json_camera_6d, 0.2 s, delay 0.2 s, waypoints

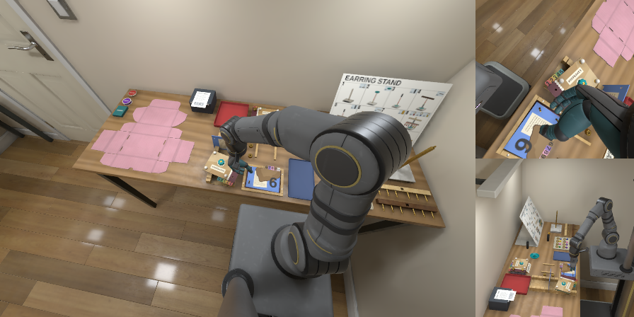R 30 48 652, 63 57 53, -69 8 72, 34, tips 12 16 104, 18 63 105, 3 63 105. Base. Head 9 60. Camera 708, 0 -50 -86
{"arm": {"position": [0.030, 0.048, 0.652], "rotation": [-0.370, 0.815, -0.445, -0.685, 0.084, 0.724], "gripper": 0.034, "thumb": [0.012, 0.016, 0.104], "index": [0.018, 0.063, 0.105], "middle": [0.003, 0.063, 0.105]}, "base": [0.000, 0.000, 0.000], "head": [0.165, 1.042]}

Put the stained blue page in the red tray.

{"arm": {"position": [0.080, 0.015, 0.694], "rotation": [-0.932, 0.320, -0.169, -0.280, -0.344, 0.896], "gripper": 0.033, "thumb": [0.013, 0.017, 0.104], "index": [0.018, 0.063, 0.105], "middle": [0.003, 0.063, 0.105]}, "base": [0.000, -0.001, 0.000], "head": [0.164, 1.042]}
